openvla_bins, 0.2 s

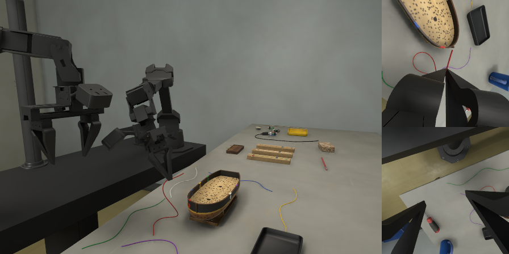R -242 56 533, 0 99 16, 55 -14 82, 66. L -54 113 617, 35 93 -12, 26 -22 -94, 1. Camera 355, -1 -98 -19

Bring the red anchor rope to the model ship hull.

128 128 128 128 128 128 255 119 152 122 123 134 123 2
